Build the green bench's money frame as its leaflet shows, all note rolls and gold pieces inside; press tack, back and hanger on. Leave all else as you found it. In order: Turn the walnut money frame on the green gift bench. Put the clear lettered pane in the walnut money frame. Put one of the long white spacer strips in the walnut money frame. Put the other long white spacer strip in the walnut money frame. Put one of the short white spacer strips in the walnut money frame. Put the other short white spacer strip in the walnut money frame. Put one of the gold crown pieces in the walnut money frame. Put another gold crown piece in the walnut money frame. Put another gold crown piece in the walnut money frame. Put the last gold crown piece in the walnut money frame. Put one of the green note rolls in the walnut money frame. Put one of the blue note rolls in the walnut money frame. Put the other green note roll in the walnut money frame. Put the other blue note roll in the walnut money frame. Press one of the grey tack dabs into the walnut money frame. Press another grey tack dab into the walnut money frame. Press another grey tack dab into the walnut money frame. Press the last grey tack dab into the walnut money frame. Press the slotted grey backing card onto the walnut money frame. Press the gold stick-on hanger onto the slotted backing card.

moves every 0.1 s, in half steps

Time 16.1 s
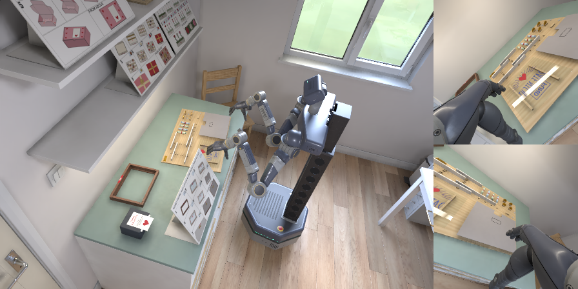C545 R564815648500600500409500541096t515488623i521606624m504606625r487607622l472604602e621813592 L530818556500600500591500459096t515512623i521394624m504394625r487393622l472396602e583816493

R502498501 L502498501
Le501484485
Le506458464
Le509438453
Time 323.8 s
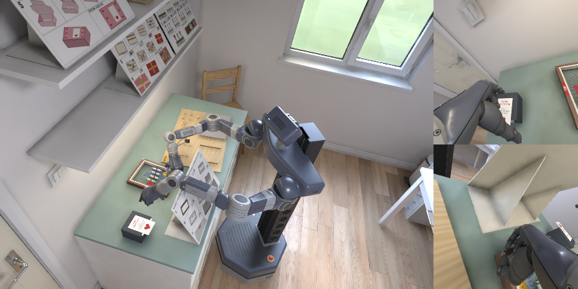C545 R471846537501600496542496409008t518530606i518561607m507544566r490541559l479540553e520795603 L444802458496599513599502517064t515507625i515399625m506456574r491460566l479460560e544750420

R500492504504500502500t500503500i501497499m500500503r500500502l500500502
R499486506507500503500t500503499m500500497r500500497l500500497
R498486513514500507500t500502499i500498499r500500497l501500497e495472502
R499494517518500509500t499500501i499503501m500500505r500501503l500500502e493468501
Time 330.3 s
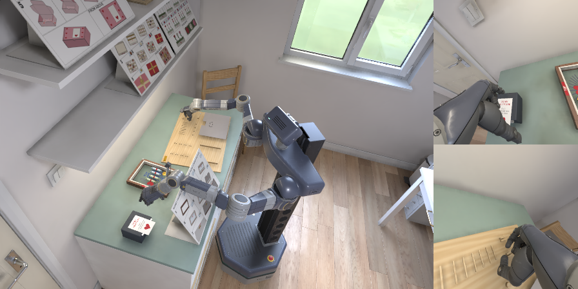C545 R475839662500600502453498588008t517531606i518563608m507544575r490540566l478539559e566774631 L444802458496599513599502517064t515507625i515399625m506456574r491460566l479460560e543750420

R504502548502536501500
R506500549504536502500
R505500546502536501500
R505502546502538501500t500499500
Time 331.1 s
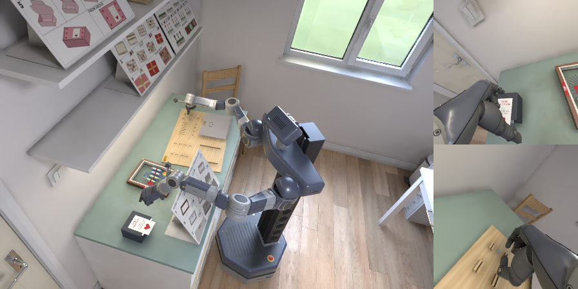C545 R476841683501600504505496600009t517530606i518563608m507544575r490540566l478539559e549779626 L444802458496599513599502517064t515507625i515399625m506456574r491460566l479460560e544750419

R503498512502512501500
R504496502502504501500
hold
hold
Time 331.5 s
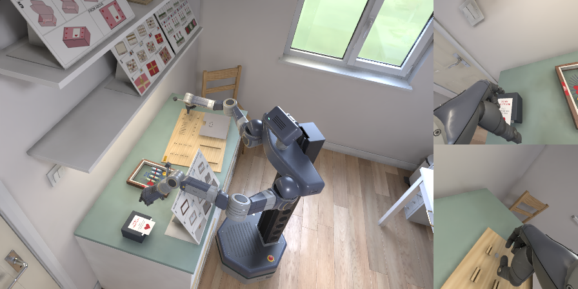C545 R476841685500600504510496599009t517530606i518563608m507544575r490540566l478539559e547779625 L444802458496599513599502517064t515507625i515399625m506456574r491460566l479460560e544750419

hold
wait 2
R502512501e491502496
R503526504
R504534502
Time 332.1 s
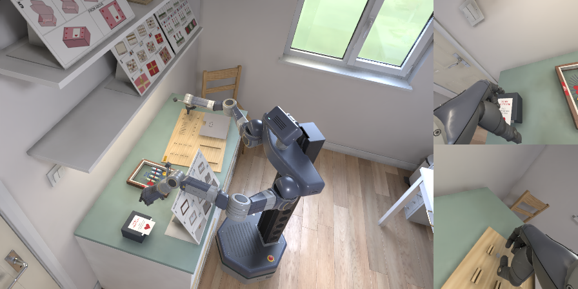C545 R476843686500600504510496599009t517530606i518563608m507544575r490540566l478539559e546780625 L444802458496599513599502517064t515507625i515399625m506456574r491460566l479460560e544750419

R504536500
R502530501
R503524499
hold
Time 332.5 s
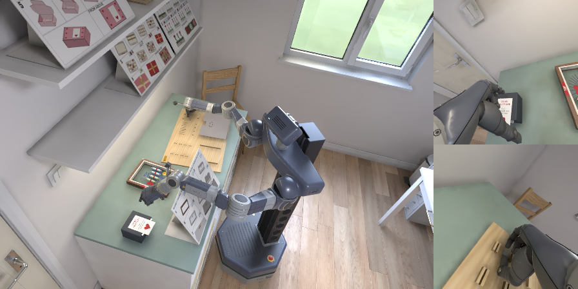C545 R476851686500600504510496599009t517530606i518563608m507544575r490540566l478539559e545784624 L444802458496599513599502517064t515507625i515399625m506456574r491460566l479460560e544750419

R503502499
Rt500504501i500496500
Ri500495500
Rt500504500i500495500
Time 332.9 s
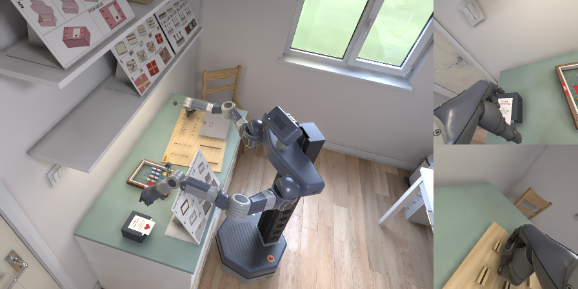C545 R476851686500600504510496599005t517532606i518560608m507544575r490540566l478539559e544784624 L444802458496599513599502517064t515507625i515399625m506456574r491460566l479460560e544750419

R504502500t500503500i500495500
Ri500495500
Rt500502500i500495500
R504502497t500498500i500499500
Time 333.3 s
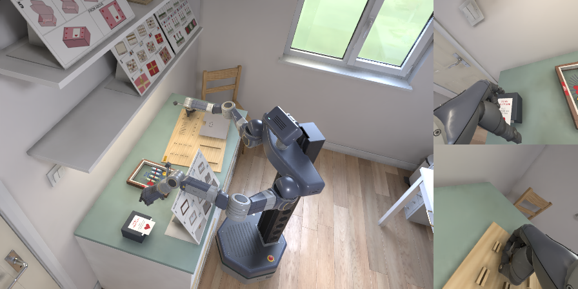C545 R477851686500600505510495599000t517535606i519556608m507544575r490540566l478539559e545784624 L444802458496599513599502517064t515507625i515399625m506456574r491460566l479460560e543750420

Rt500501498i500498498m500500498r500500498l501500499
Rt501502498i501497498m500500497r500500497l501500497
Rt501503499m500500497
Rt500503499m500500497r500500497l501500497
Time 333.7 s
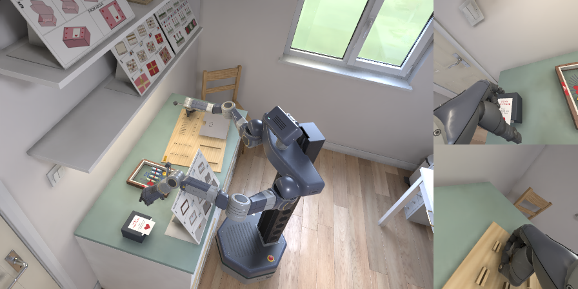C545 R477851686500600505510495599000t518535606i519556607m507544572r490540563l479539557e545784624 L444802458496599513599502517064t515507625i515399625m506456574r491460566l479460560e543750420

Rm500500497r500500497
Rm500500497l500500498
R504500497m500500497r500500497l500500498
R504492497
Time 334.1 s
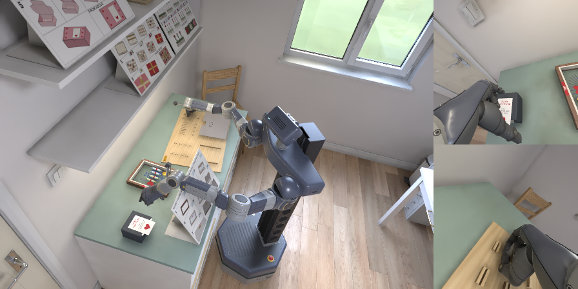C545 R477851686500600505510495599000t518535606i519556608m507544568r490540560l479539554e545784624 L444802458496599513599502517064t515507625i515399625m506456574r491460566l479460560e543750420

R504480497m500500497r500501498l500501498
R501462498
R502452492500496500500
R499458473500486500500i500496498m500501498r500501499l500501499e523470513
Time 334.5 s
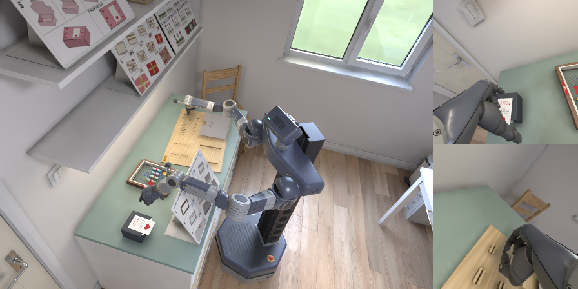C545 R477844686501600504509496599000t517535606i519556608m507544566r490541559l479540553e547781625 L444802458496599513599502517064t515507625i515399625m506456574r491460566l479460560e544750419

R498472453500474500500e539470516
R498486439500468500500
R496492434500464500500
R494496433499464502500
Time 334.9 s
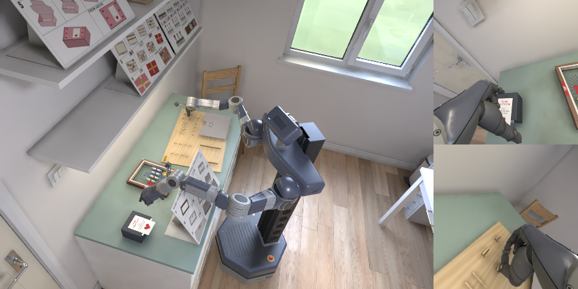C545 R475841674500600505486495599001t517535606i519556608m507545564r490542558l478541552e556776629 L444802458496599513599502517064t515507625i515399625m506456574r491460566l479460560e544750419

R494494433499464502500e532488508
R494494433498464499500
R496496434498464499500
R496494434500464500500
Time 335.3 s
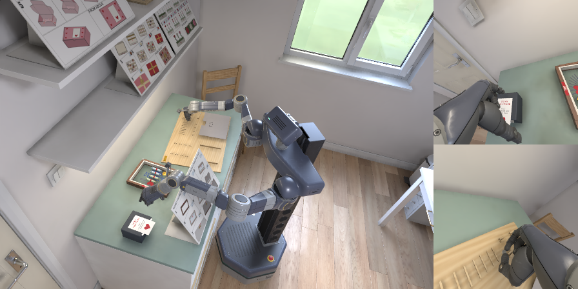C545 R474840659498600504460496591001t517535606i519556608m507545564r490542558l478541552e564774631 L444802458496599513599502517064t515507625i515399625m506456574r491460566l479460560e543751420

R496494434500464500500e519490502
R496496434500464500500
R496496434500464500500
R493494435497464501500
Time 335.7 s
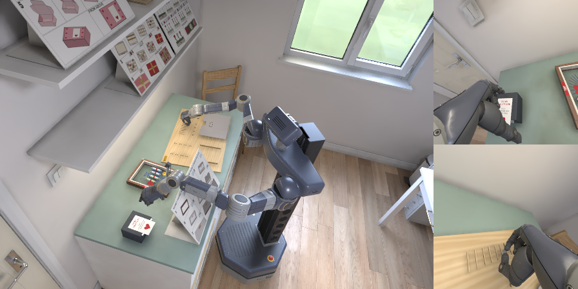C545 R472839645497600504436495577001t517535606i519556608m507545564r490542558l478541552e568773631 L444802458496599513599502517064t515507625i515399625m506456574r491460566l479460560e543751420

R493496435497464501500e506498501
R496496434500464500500e504492500
R496494434500464500500
R496494434500464500500
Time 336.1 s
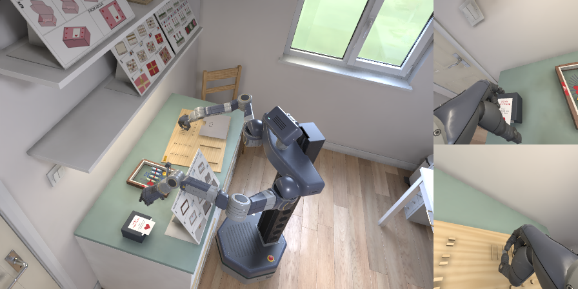C545 R470839630497600503418496556001t517535606i519556608m507545564r490542558l478541552e570772631 L444802458496599513599502517064t515507625i515399625m506456574r491460566l479460560e543751420

R494496433500464500500
R494496433499464502500e494502499
R496496434499464502500e492498498
R495496436498464499500e487498498
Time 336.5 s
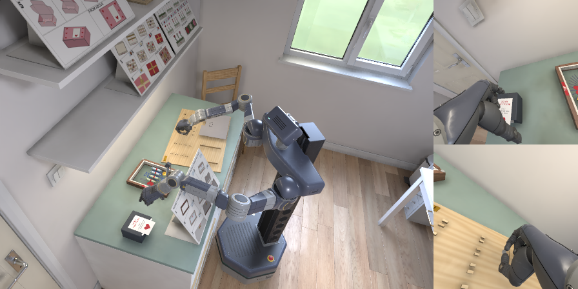C545 R469838616495600502405495532001t517535606i519556608m507545564r490542558l478541552e570772631 L444802458496599513599502517064t515507625i515399625m506456574r491460566l479460560e543750420

R495496436498464499500e487498498
R494496433500464500500
R496496434500464500500
R494494433499464502500
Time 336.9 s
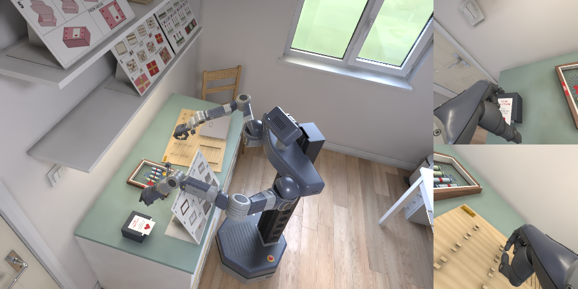C545 R467838601496600500400496505001t517535606i519556608m507545564r490542558l478541552e567772631 L444802458496599513599502517064t515507625i515399625m506456574r491460566l479460560e543751420

R496498434500464500500
R496498434500462500500e471508495
R494498433500464500500e468506494
R494498433500464500500e466514493
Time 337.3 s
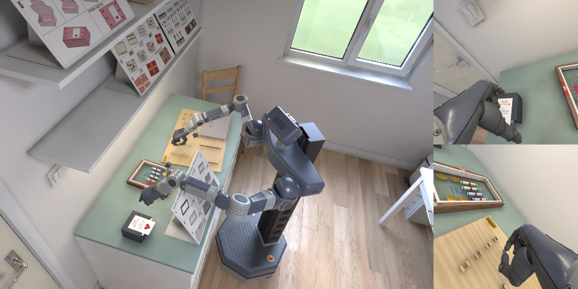C545 R465838587496600500403496477001t517535606i519556608m507545564r490542558l478541552e561774630 L444802458496599513599502517064t515507625i515399625m506456574r491460566l479460560e543751420

R496498434498464499500e466520493
R495498436497464501500e464522492
R495498436499464502500
R496502434500464500500
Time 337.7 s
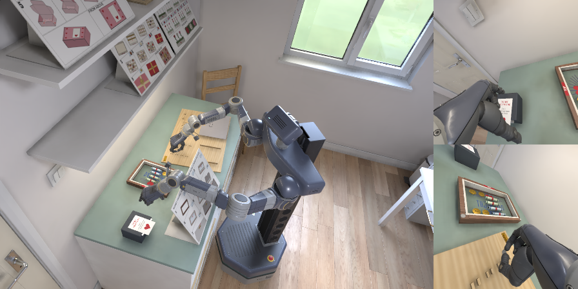C545 R464838573496600498413495451001t517535606i519556608m507545564r490542558l478541552e554778628 L444801458496599513599502517064t515507625i515399625m506456574r491460566l479460560e543749419

R494502433500464500500
R494500433500464500500
R496500434500464500500e449518476
R496500434499464502500e450516474
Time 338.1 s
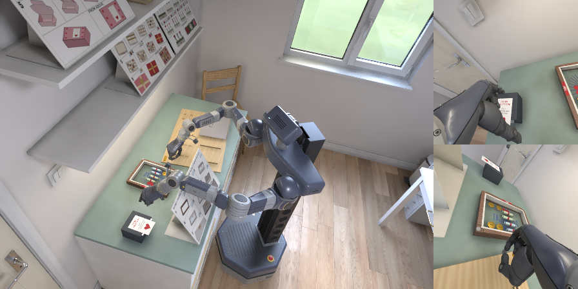C545 R462838558497600497430496429001t517535606i519556608m507545564r490542558l478541552e544783624 L444802458496599513598502517064t515507625i515399625m506456574r491460566l479460560e543750419

R495498436499464502500e446516468
R493498435500464500500
R494500433500464500500
R497502432500464500500
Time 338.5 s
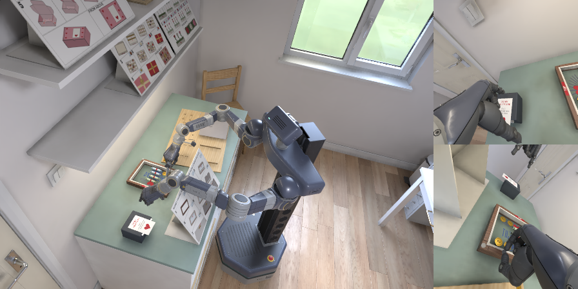C545 R460839544498600496452496412001t517535606i519556608m507545564r490542558l478541552e533787617 L444802458496599513599502517064t515507625i515399625m506456574r491460566l479460560e543750419

R496500434502464501500
R496500434500464500500e448508451
R493500435499464502500e448506447
R493500435499464502500e449508440
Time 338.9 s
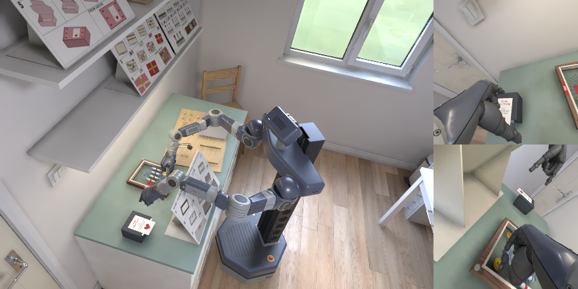C545 R459839529499600496478496403001t517535606i519556608m507545564r490542558l478541552e522789606 L444802458496599513599502517064t515507625i515399625m506456574r491460566l479460560e544751420

R496500434500466500500e451508435
R496502434500466500500e452506429
R494500433500464500500e456502424
R494500433500464500500e456500415
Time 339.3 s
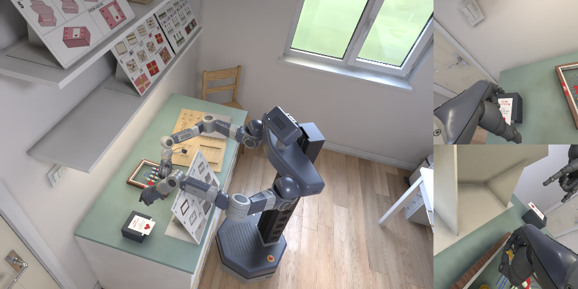C545 R457840515500600496505496400001t517535606i519556608m507545564r490542558l478541552e512790592 L444802458496599513599502517064t515507625i515399625m506456574r491460566l479460560e544750420

R496500434500464500500e462498411
R495500436499464502500e464496403
R494500438499466502500
R496500447502472501500
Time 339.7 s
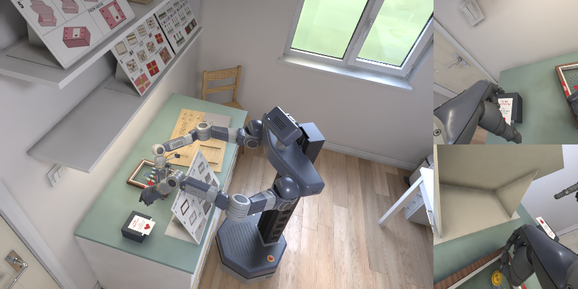C545 R455840500501600496532495405001t517535606i519556608m507545564r490542558l478541552e504789572 L444802458496599513599502517064t515507625i515399625m506456574r491460566l479460560e544750420

R499500460502478501500
R501500478500488500500
hold
hold
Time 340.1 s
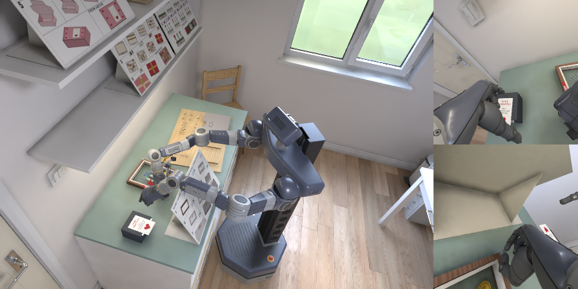C545 R455840495502600496542496409001t517535606i519556608m507545564r490542558l478541552e503788561 L444802458496599513599502517064t515507625i515399625m506456574r491460566l479460560e544750419

R503498504499500502500
R502498501
hold
hold
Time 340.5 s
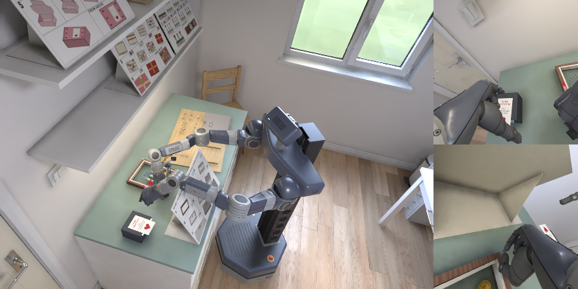C545 R455840495502600496542496409001t517535606i519556608m507545564r490542558l478541552e503788562 L444802458496599513599502517064t515507625i515399625m506456574r491460566l479460560e544750419

hold
R504508500
R506516501500498500500
R506518501
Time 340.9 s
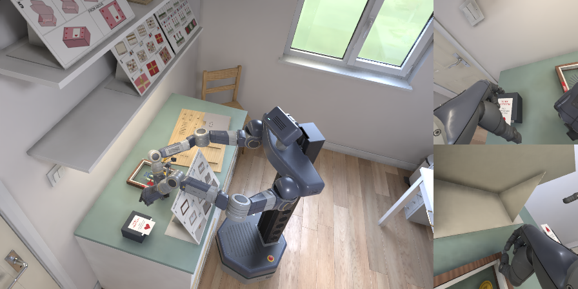C545 R455843495502600496543496410001t517535606i519556608m507545564r490542558l478541552e503789562 L444802458496599513599502517064t515507625i515399625m506456574r491460566l479460560e544750419

R504516500
R502514501
R502512501
hold
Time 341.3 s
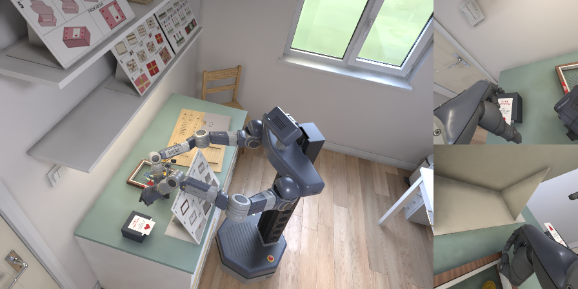C545 R455846495502600496543495410001t517535606i519556608m507545564r490542558l478541552e503791561 L444802458496599513599502517064t515507625i515399625m506456574r491460566l479460560e544750419

hold
hold
Rt500501499i501497498
Rt500501500i500499500
Rt500499500i500501500
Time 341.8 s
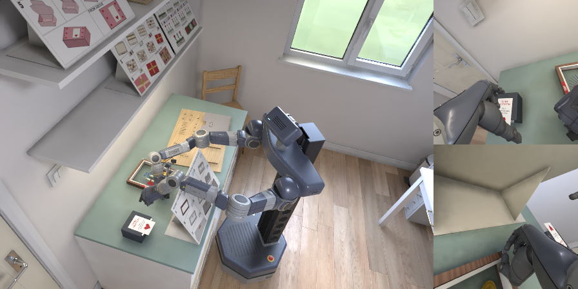C545 R455846495502600496543496410001t517535606i519556608m507545564r490542558l478541552e503791561 L444802458496599513599502517064t515507625i515399625m506456574r491460566l479460560e544750420

Rt500497500i500502500
R504498502t500496501i500503500
Rt500497500
R502498501
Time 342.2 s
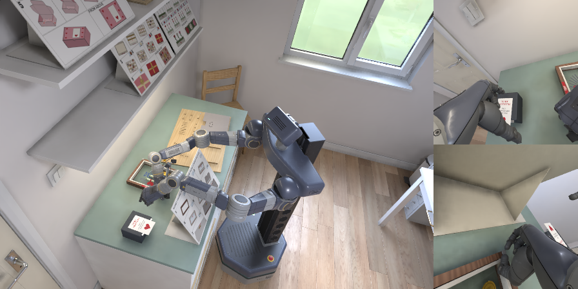C545 R455846495502600496543496410005t518532605i519559608m507545564r490542558l478541552e503791561 L444802458496599513599502517064t515507625i515399625m506456574r491460566l479460560e544750419

hold
Rt500498501
hold
hold
hold
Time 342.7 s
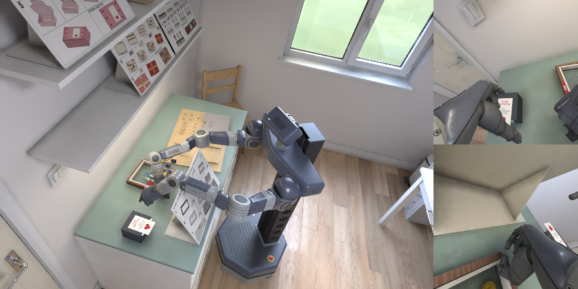C545 R455846495502600496543496410006t518531606i519559608m507545564r490542558l478541552e503791561 L444802458496599513599502517064t515507625i515399625m506456574r491460566l479460560e544750419

R503492504504498502500t499499501
R500484509507498503500
R498486513514500507500t499500500i499502499m500500502r500500501l500500501
R496494518520500509500t500502500i499502500m500499505r500498503
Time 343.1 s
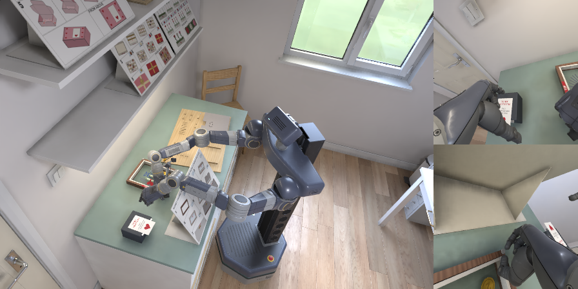C545 R454844497499600502543502410007t517530606i518560608m507545564r490542558l478541552e503788561 L444802458496599513599502517064t515507625i515399625m506456574r491460566l479460560e544750420

R498504514514500507500m500500506r500497504l501498505
R501512507507500503500m499500506r500499505
R502518505m499500505l500500503e499498493
R500522504m500500502r500501503l500500503e502504492
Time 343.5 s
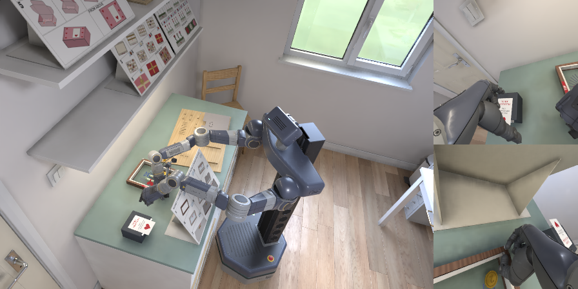C545 R454845499496600509543510410005t517532606i518560606m506544572r490540563l479539557e503787561 L444802458496599513599502517064t515507625i515399625m506456574r491460566l479460560e544750420

R498528508m500500502l500500502
R499534511r500500502
Ri499503505
R498530513m500500501
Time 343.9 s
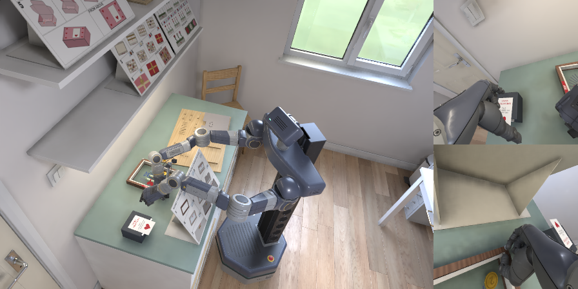C545 R454846498496600508543509410004t517533606i519559603m506544573r490540566l479539559e503788560 L445801458496599513598502517064t515507625i515399625m506456574r491460566l479460560e543751420

Ri499504507
Ri498505508
Rt501500501i498505509
Ri498506509
Ri498507510
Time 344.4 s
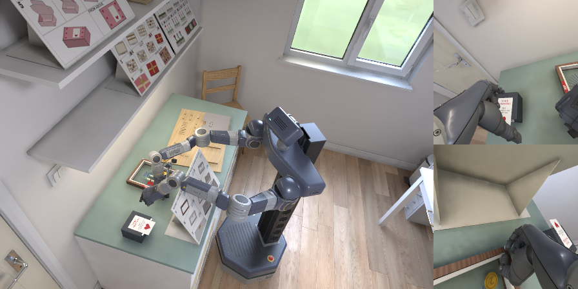C545 R454846498496600507543508410003t518533606i519558604m506544574r490540566l479539559e503788560 L445801458496599513599502517064t515507625i515399625m506456574r491460566l479460560e543751420

Ri498508510
Ri497509510
hold
hold
R498522510i497510509
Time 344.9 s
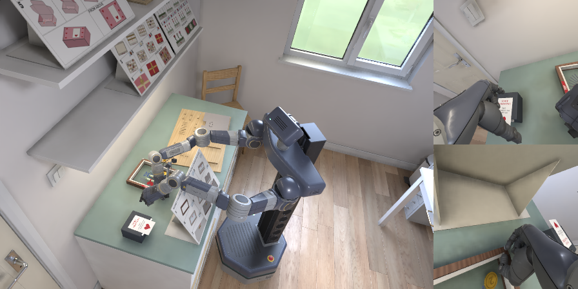C545 R454845498496600507543508410004t518533607i519559606m506544574r490540566l479539559e503788560 L445801458496599513599502517064t515507625i515399625m506456574r491460566l479460560e543751420

R498508508
R499492506i498510508
R502480505504502502500i498509506
R507472512501508503500i499507503
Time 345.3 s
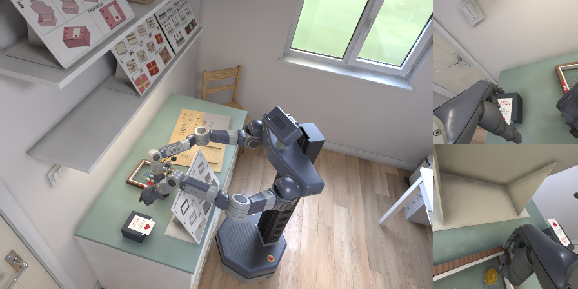C545 R453843499496600509543510410008t518533607i517566614m506544574r490540566l479539559e503786561 L444802458496599513599502517064t515507625i515399625m506456574r491460566l479460560e543751420

R512470530501516503500i500501498
R516478552499526502500i501494495l500500501e513492581
R519488567497532501500t500501499i499513501e523494597
R520496574497536501500t499500500i501495496e531500599
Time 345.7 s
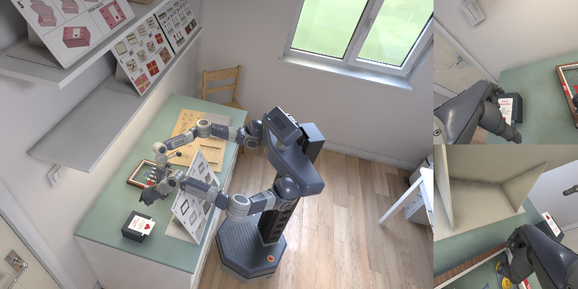C545 R456838509496599509526510404008t518533606i517568612m506544574r490540566l479539559e506784579 L444801458496599513599502517064t515507625i515399625m506456574r491460566l479460560e544750419

R519498573498536499500e534502587
R520498571498536499500e539502581
R520496571497536501500t500498500i501496498e547500579
R520496571497536501500t501501499i501496498m500500499r500501499l500500499e548500571
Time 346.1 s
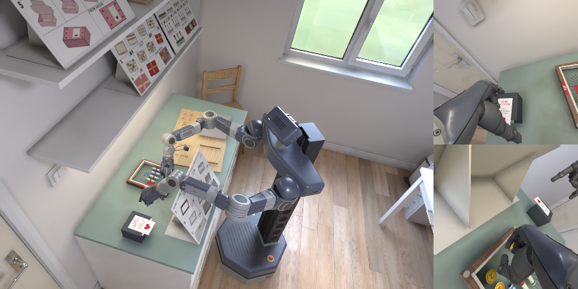C545 R460838525499600508498508400006t517532607i518562608m506544574r490540566l479539560e515784599 L444802458496599513599502517064t515507625i515399625m506456574r491460566l479460560e544750420

R519496573500536500500t500499500i500499500m500500501r499500500l501500500e548496562
R519498573500536500500m500500501e553492561
R520498571497536501500t500499500m500500501r500500501
R518496570497536501500i500501500
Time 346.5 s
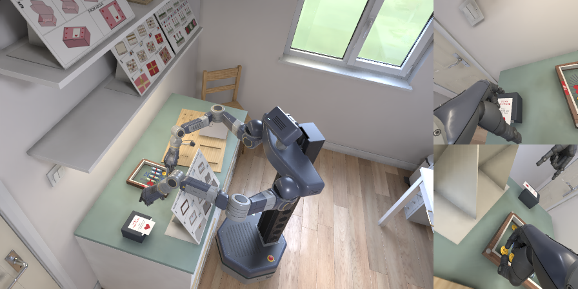C545 R464838542500600507471507405006t517532606i518561608m506544574r490540566l479539559e528783613 L444802458496599513599502517064t515507625i515399625m506456574r491460566l479460560e544751420

R518496570500536500500
R520496571500536500500e558488541
R520496571499534502500e560488537
R519496573499534502500e560488533
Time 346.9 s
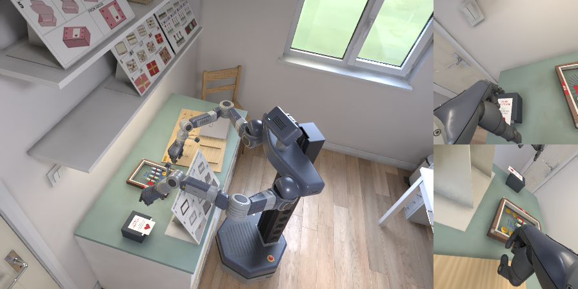C545 R468837557501600506446506416006t518532606i518562608m506544574r490540566l479539560e542781623 L444802458496599513599502517064t515507625i515399625m506456574r491460566l479460560e544750420

R520498571498536499500e559486530
R520498571498536499500
R518496570499536502500
R518496570499536502500
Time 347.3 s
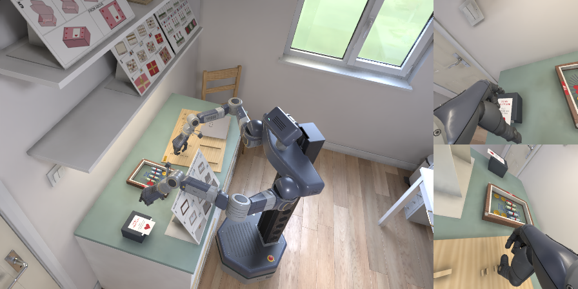C545 R471837573502600504425504434006t518532606i518562608m506544574r490540566l479539560e556779629 L444802458496599513599502517064t515507625i515399625m506456574r491460566l479460560e544751420

R520498571500536500500i500501500e551488513
R520498571500536500500e549484510
R520498571499536502500e548486507
R520498571499536502500e550484506
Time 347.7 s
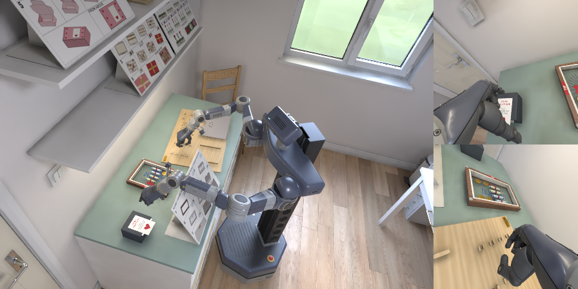C545 R475836589503600502410503457007t518532606i518563608m506544574r490540566l479539560e568776631 L444802458496599513599502517064t515507625i515399625m506456574r491460566l479460560e543751420

R520498571499536502500
R520500571501536503500
R520500571502536501500t500499500
R520500571502536501500e529486498
